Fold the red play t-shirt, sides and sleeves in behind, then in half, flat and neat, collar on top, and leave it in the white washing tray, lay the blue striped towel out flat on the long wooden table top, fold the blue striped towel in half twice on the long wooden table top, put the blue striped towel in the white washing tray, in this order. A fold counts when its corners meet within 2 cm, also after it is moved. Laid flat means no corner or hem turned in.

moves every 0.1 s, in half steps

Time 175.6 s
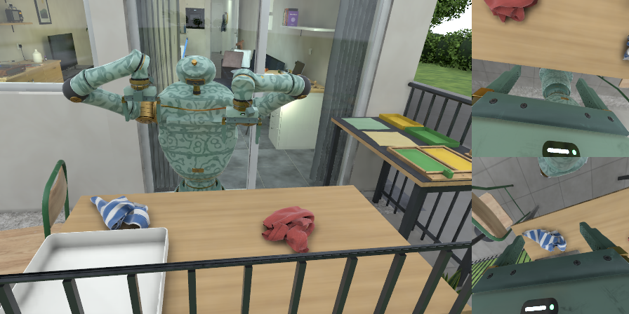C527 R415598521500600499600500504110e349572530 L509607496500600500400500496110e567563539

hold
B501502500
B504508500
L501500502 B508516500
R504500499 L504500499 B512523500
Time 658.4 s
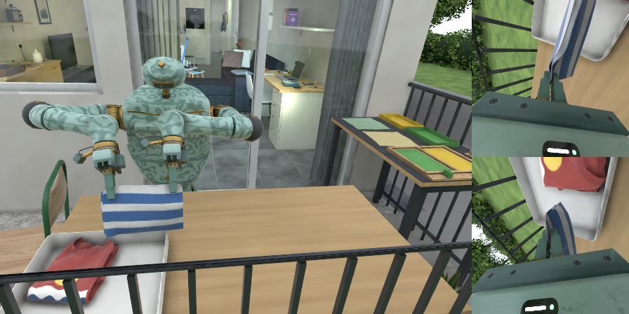C527 R418621420526573437490567574004e338583483 L459619425509574433490567573005e518593494

B519488500
B518488500
B517489500
B517489501
B516489501
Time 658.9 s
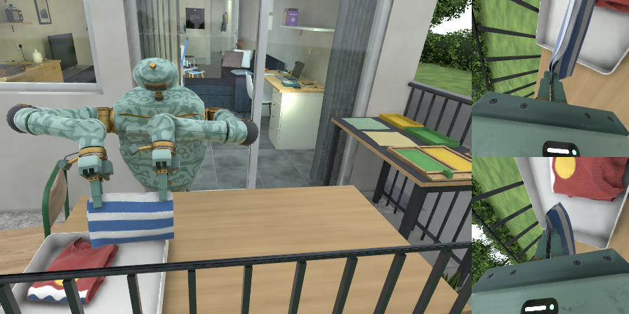C527 R414621410526573437490567574004e333583473 L454619416509574433490567573005e513593484

B515490501
B514491500
B513491500
B512492500
B511493500
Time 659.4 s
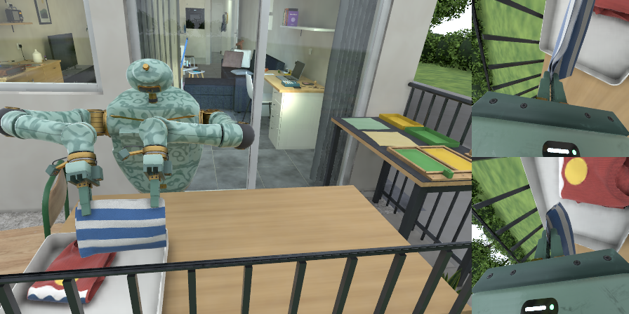C527 R410621401526573437490567574004e329583465 L450619407509574433490567573005e509593476

B510494500
B509494500
B508495500
B507496500
B505496500
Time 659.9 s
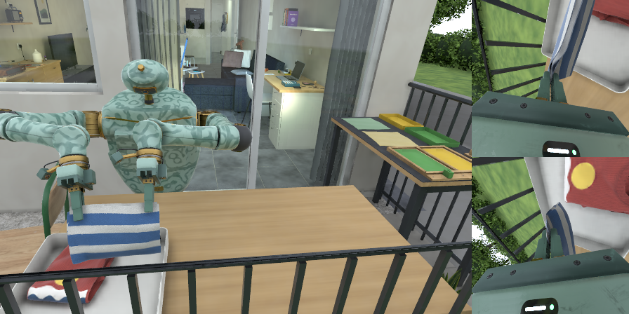C527 R408621396526573437490567574004e327583460 L448619402509574433490567573005e507593471

B504497500
hold
B502499500
hold
hold
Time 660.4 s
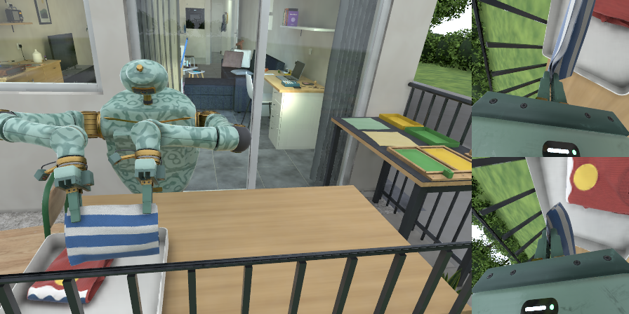C527 R407621395526573437490567573004e326583458 L447619400509574433490567573005e506593470

hold
hold
hold
hold
R501500487 L501500487
R500504473497500500500 L501502472497500500500
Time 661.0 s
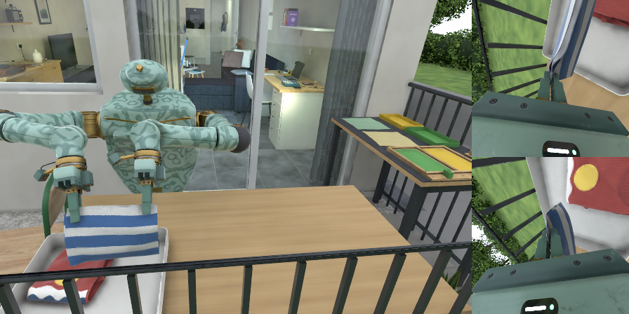C527 R407621394526573437490567573004e327584458 L447619400509574433490567573005e505593469

R500506460494502499500 L502506456494502499500
R502508452494502499500 L502508449494502499500
R501508447494502499500 L503506443494502499500
R501508447494502499500 L502508442494502499500
R501510450494502499500 L501510444494502499500
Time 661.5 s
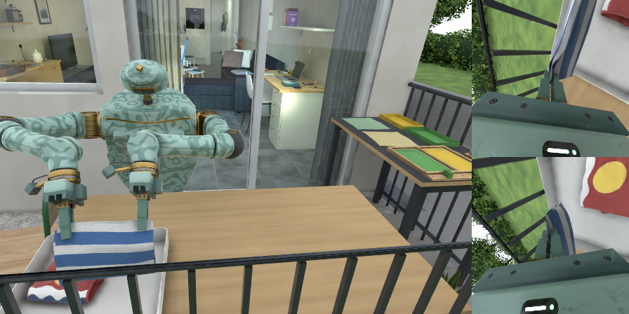C527 R407623381526570433491570571004e331588455 L448622386509571431491570571005e500597467

R501512454494500499500 L503510450494502499500
R502512459 L504510455494502499500
R501514464496500501500 L502512459494500499500
R501516467 L503518460
R502520469497500500500 L503520463496500498500
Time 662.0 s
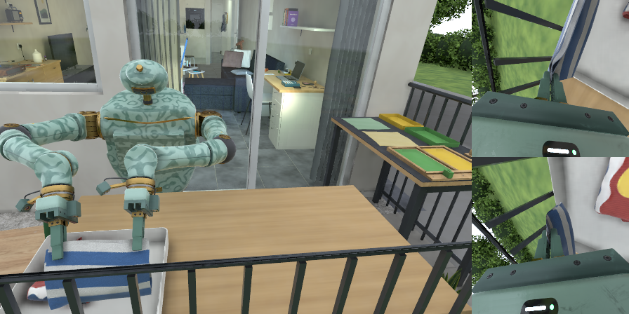C527 R408627370525568431492573568004e337593452 L448625374508569428492572569005e493601465

R503522470497500500500 L504522465494500499500
R501524474497500500500 L504524468
R500524480497500500500 L502524476
R499526486 L503524483
R501526492 L503526490
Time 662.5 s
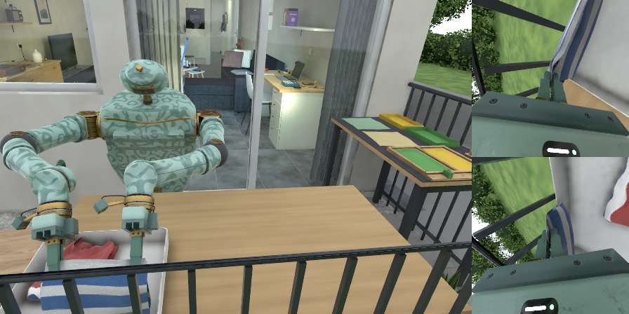C527 R408635363526566430492574567004e341598450 L449633365508567427492574567005e487605464

R501526494e506508498 L501528494
R499528496 L502530496
R499530498 L500530497
R500530500 L502530499
R499528498 L502528499
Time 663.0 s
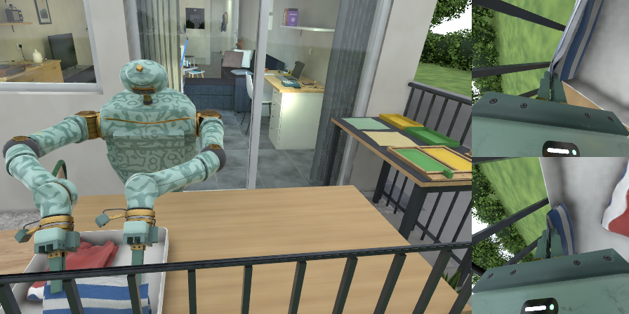C527 R409642361526566430492574567004e342602450 L449640364509567426492574567005e486609464

R500522500 L502522499
R500516500 L500516500
L501508502
hold
L501498502
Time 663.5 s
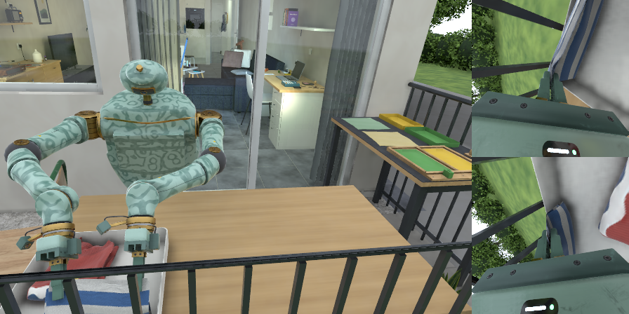C527 R409647361526566430492574567004e343604449 L449645363508567426492574567005e486611464

hold
R500500503
R499502506 L499502506
R498504507 L500506510
R499506508 L499510513503500500500
R498508511503500500500 L501512514
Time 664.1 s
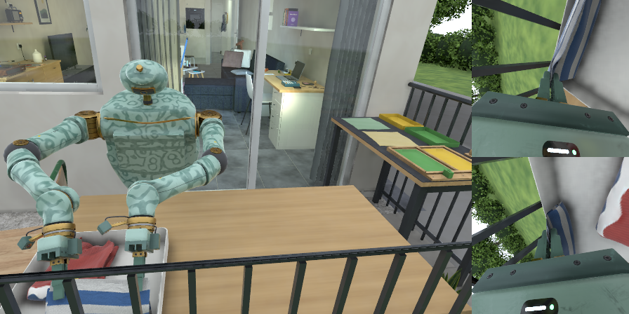C527 R409648362526566430492574567004e342604450 L449647365508568427492574567005e487612464

R498508514 L497514517504500499500e508498501
R498508514503500500500 L499514518504500499500
R496510515503500500500 L499514518506500501500
R499512516503500500500 L499516518
R499512516503500500500 L497518520504500499500
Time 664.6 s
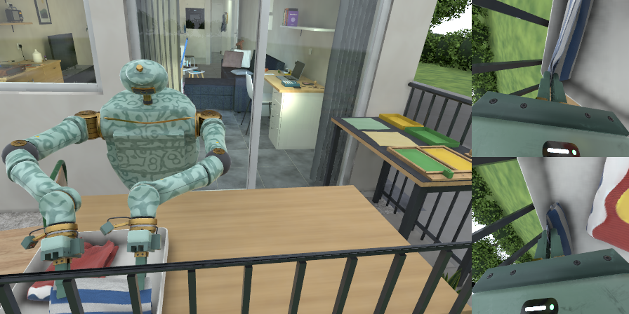C527 R408651365526568431492572569004e340605450 L449651369508570429492571570005e490613464

R497512517503500500500 L497520522504500499500
R497514520503500500500 L498520524506500501500
R497516520503500500500 L496520525506500501500
R499514518503500500500 L496522525506500501500
R499514518503500500500 L496522525506500501500
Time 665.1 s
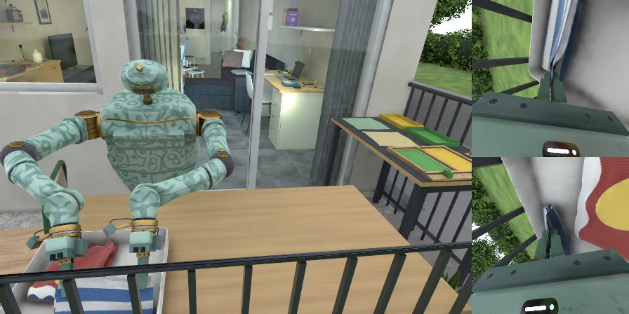C527 R408655369525570433492571570004e338606451 L448657375508573432492568573005e493616465

R499512518503500500500 L498520524506500501500
R499510518503500500500 L498518524506500501500
R499510516 L498516521
R499510516 L497516520504500499500
R499508516503500500500 L497516517504500499500
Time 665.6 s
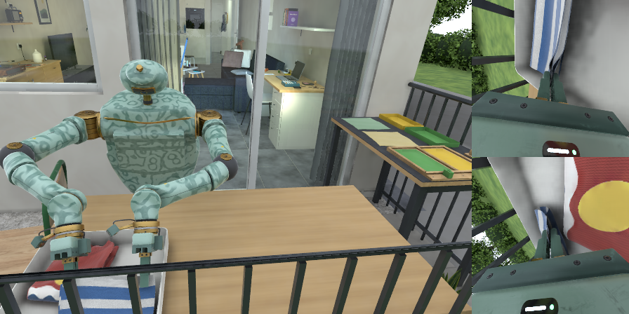C527 R407659374525571434492569571004e336608451 L447662381507576435492565576005e496618466

R498506514e496494501 L499516518
R499506513 L499514518503500500500
R499506513 L499514516506500501500
R498504511 L498512514
R500504510 L498512514
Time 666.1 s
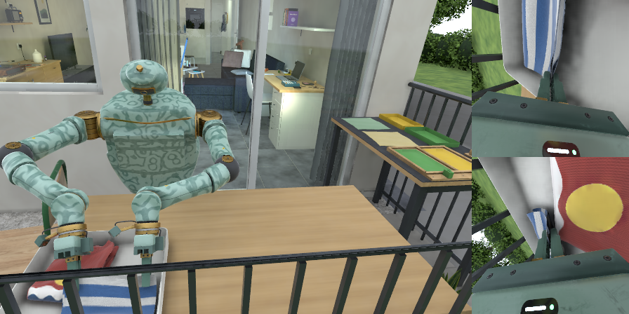C527 R407661377525572435492569572004e334607452 L447666385507578438491562578005e497620467

R500504510 L499508513
R500502507502500499500 L500506510503500500500
hold
hold
hold
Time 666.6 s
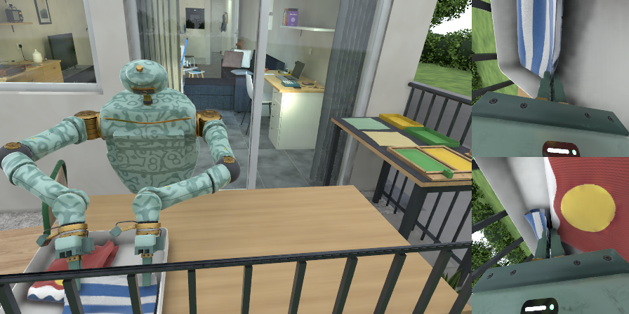C527 R407661378525572435492568573004e334608452 L446668387507579439491562578005e498621467

R498498501500500500510 L500500500500498500510
R498498501500500500504 L500498500500500500504
R500496500500500500509 L502498499502500499500
R502494499 L500496497503500500506
R500494497500500500508 L499496496503500500513
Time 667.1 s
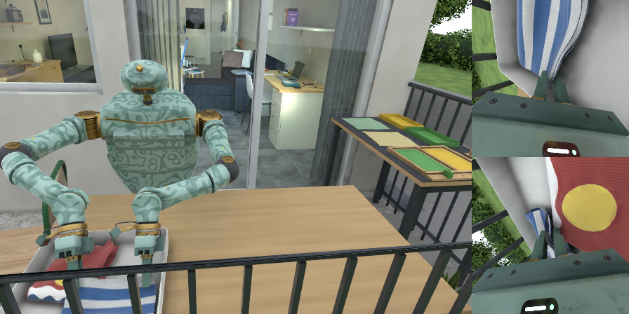C527 R407661378525572435492568573020e334607452 L447668386507580440491560579020e498621467

R500494497 L499496496503500500500
R500494497 L499496498504500499500
R501496502 L500498503504500499500
R499496506 L499498506503500500503
R499496508501500502500 L500500510504500502500
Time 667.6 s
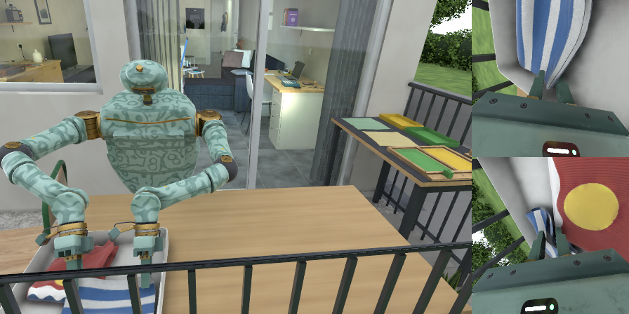C527 R407660378525572435492568573020e334607452 L446667386507582443491558581023e496620467

R498496511503500500504 L499500513506500501500
R499498516 L499498513
R497498517503500500500 L498498514504500499503
R497498517503500500500 L499498516506500501500
R499498516503500500500 L498498514506500501500
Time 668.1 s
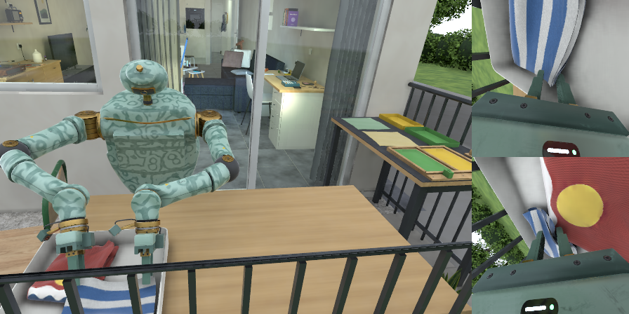C527 R407660381525574437492566574024e332606452 L446667389506584446490554584026e497620467

R499498516503500500500 L498500514506500501500
R497496517506500501503 L496500515
R499496518 L497498517506500501500
R499496518503500500500 L499498518506500501500
R497496517503500500500 L497496517506500501500
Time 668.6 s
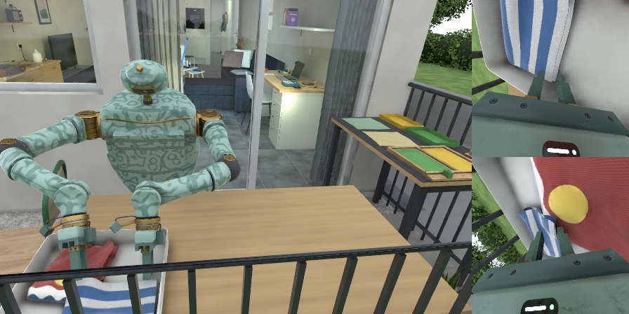C527 R406659386524576440491564577027e331605453 L445667394506587451490550586026e498619467

R497496517506500501500 L499498516506500501500
R498498514 L498496514
R498498511 L498496511503500500500
L499498506
hold
hold
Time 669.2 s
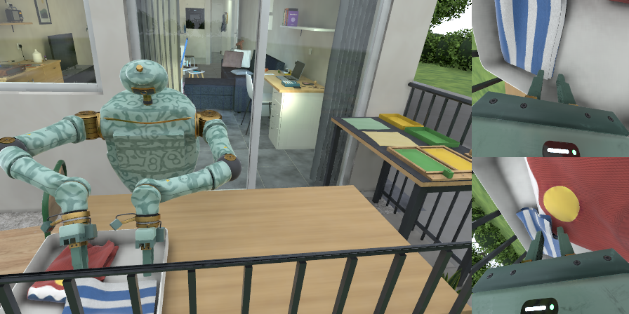C527 R406659388524577441491562578027e329604453 L445667396505588453490547588026e499619467

hold
R501494504504500499506 L496492508503500500508
R499488508510500500513 L491488514507500500514
R497484510511500502500 L487482517508500501500
R496484508513500501504 L486482515510500500505
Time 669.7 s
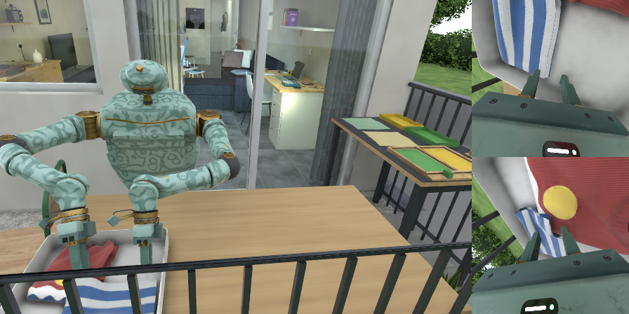C527 R405657389524581446491557581040e330602453 L443665398505590457490543590040e498617467

R496484505514500502500 L483480507511500502500
R494484502517500503506 L482478499511500502505
R492482499517500503500e513478498 L481478494511500502500
R490482497517500503504 L478478491511500502505
R488482497517500503500 L477478489510500500500
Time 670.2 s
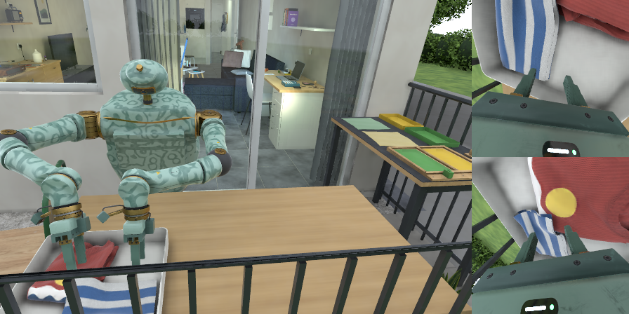C527 R404653389522588458490545589054e332598453 L439660398504594467489534594055e491613465

R488484497518500501505 L480480490508500501505
R490486497516500501500 L483484490507498500500
R494490499510500500500 L488486491506498501500
R497494500 L492490496503500500500
hold
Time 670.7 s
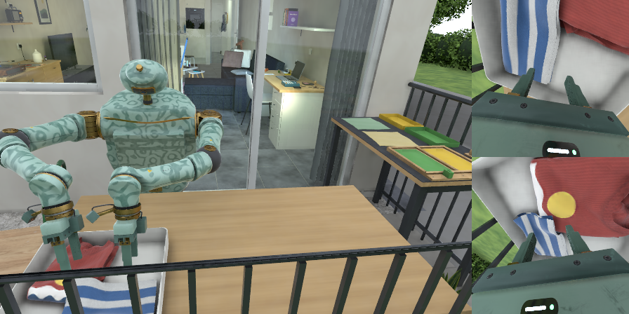C527 R402651389522592469489534593059e334596452 L434656395503596473489527596060e482610463

hold
hold
hold
R495480511500500500510 L505480514498500501509
R489458523498500501519 L509456526497500500518
R488440534497500500500 L512436536497500500500
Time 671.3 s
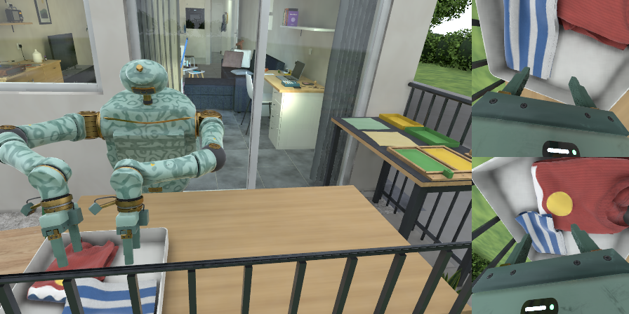C527 R400645392521592468489535593078e332594453 L436650399504596471489529595078e486608464

R484436539497500500509 L514430542497500500510e542454506
R482438543497500500500 L518432544497500500500
R482446546497500500504 L521440549497500500503
R478454551497500500500 L523448555497500500500
R474462556497500500504 L525456561497500500504
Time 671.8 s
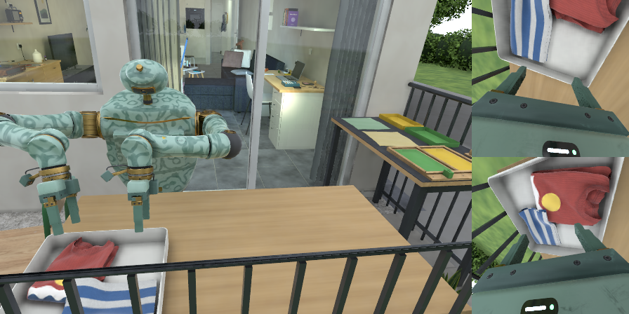C527 R395631404522591465489538592095e322586459 L441635411504595468489532594095e498597467

R469468565e452476536 L529460570496500498500
R463472572498500501503e449478542 L533464575494500499504e532476514
R461472576497500500500e446484547 L536466580494500499500e563464535
R461472578499500498504 L539468583496500501503e562456541
R459476580500500500500 L541470586496500501500
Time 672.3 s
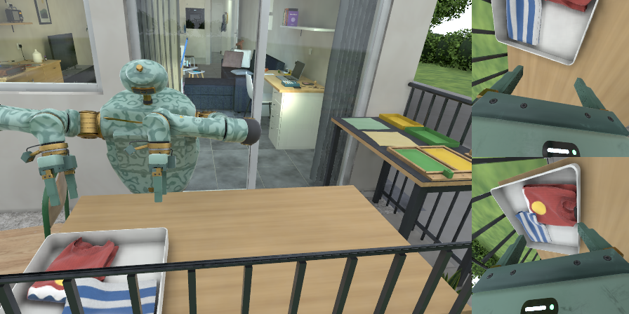C527 R385624423522590462490541591102e308581471 L450625432504592462489538592102e514588475

R461478576500500500504 L539472580496500498504
R464480569498500501500 L534476574496500498500
R466484562498500501503 L531478566497500500504
R473486552 L526482555497500500500
R481488539 L520486540
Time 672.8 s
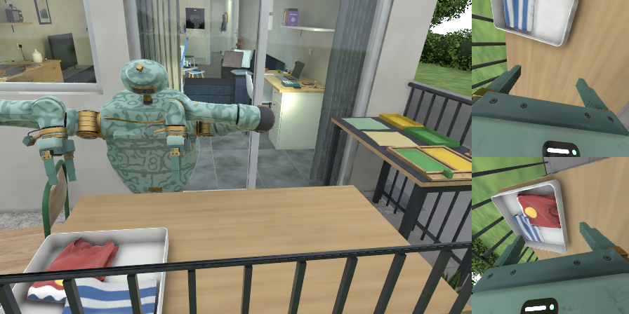C527 R376619439522589460490543590109e297582483 L459620449504590458490543590110e526581486

R490494520 L509494523
R496498508 L503498508
hold
hold
hold
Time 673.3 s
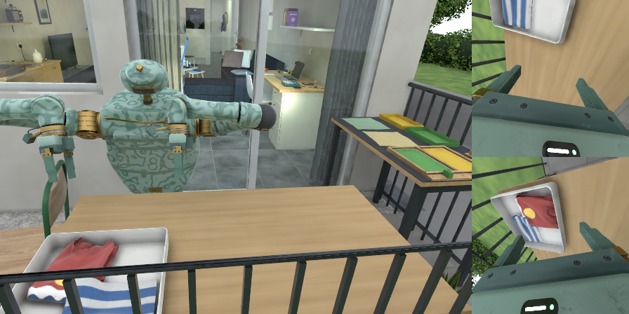C527 R375619441522589461490542590109e296582485 L460619451505591458490542590110e528579487

hold
hold
hold
hold
hold
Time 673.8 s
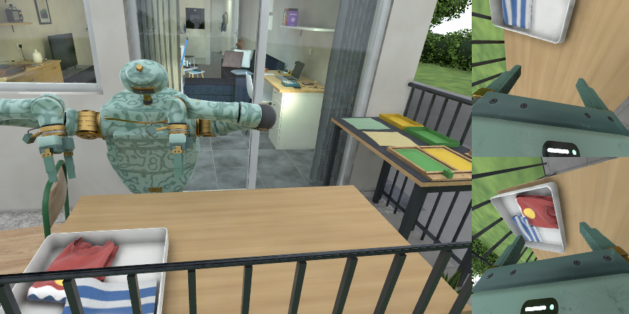C527 R375619441522589461490542590109e296582485 L460619451505591458490542590110e528579487

done
